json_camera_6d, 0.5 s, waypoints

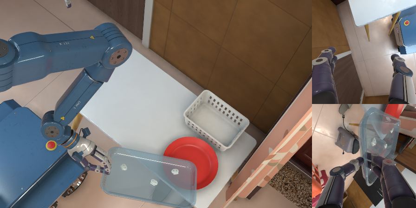R -166 212 1476, 62 63 47, 78 -40 -48, 0, tips 0 -8 144, 12 7 147, -12 7 147. L -261 -408 1683, 22 54 81, -85 51 -11, 126, tips 0 75 145, 12 -74 147, -12 -74 147. Camera 1541, 7 -45 -89
{"right": {"position": [-0.166, 0.212, 1.476], "rotation": [0.116, -0.665, 0.738, 0.778, -0.401, -0.484], "gripper": 0.000, "thumb": [0.000, -0.008, 0.144], "index": [0.012, 0.007, 0.147], "middle": [-0.012, 0.007, 0.147]}, "left": {"position": [-0.261, -0.408, 1.683], "rotation": [0.472, 0.667, -0.576, -0.853, 0.510, -0.108], "gripper": 0.126, "thumb": [0.000, 0.075, 0.145], "index": [0.012, -0.074, 0.147], "middle": [-0.012, -0.074, 0.147]}}

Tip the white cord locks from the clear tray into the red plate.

{"right": {"position": [-0.150, 0.195, 1.441], "rotation": [0.041, -0.415, 0.909, 0.867, -0.438, -0.239], "gripper": 0.000, "thumb": [0.000, 0.013, 0.133], "index": [0.012, -0.017, 0.134], "middle": [-0.012, -0.019, 0.132]}, "left": {"position": [-0.261, -0.408, 1.684], "rotation": [0.472, 0.667, -0.576, -0.853, 0.511, -0.108], "gripper": 0.126, "thumb": [0.000, 0.075, 0.145], "index": [0.012, -0.074, 0.147], "middle": [-0.012, -0.074, 0.147]}}
